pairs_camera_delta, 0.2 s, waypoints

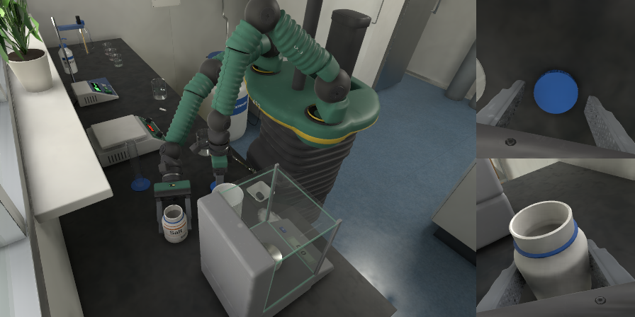R -191 212 874, 15 90 -40, -98 9 -17, 71. L -72 84 1037, -5 76 65, -15 -65 75, 78. Base. Camera 780, 5 -76 -65

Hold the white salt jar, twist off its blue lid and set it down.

R: position x=+3 y=-24 z=-20 rotation rx=-0.3 ry=-0.2 rz=+0.2 grip=-10 | L: position x=+6 y=-44 z=-37 rotation rx=-0.1 ry=+0.1 rz=-0.1 | base forward=+0 left=+0 turn_left=+0.0
